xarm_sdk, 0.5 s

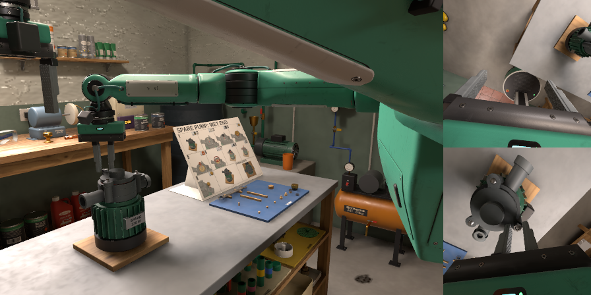R 800 -144 1036, 0 1 -100, 88 47 1, 21. L 657 193 1225, 0 0 -100, 0 -100 0, 110. Base. Camera 229 518 1265, 33 -92 -21, -94 -34 -1
right.set_servo_cartesian([800.5, -143.8, 1036.1, 179.7, -0.4, 118.2])
right.set_gripper_position(161)
left.set_servo_cartesian([657.3, 193.3, 1224.6, -180.0, 0.1, 0.0])
left.set_gripper_position(850)
base.move(0.0, 0.0, 0.0)

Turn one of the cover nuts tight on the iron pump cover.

right.set_servo_cartesian([801.1, -144.0, 1036.6, 179.6, 0.5, 179.6])
left.set_servo_cartesian([657.4, 193.5, 1224.5, -179.9, 0.1, 0.0])
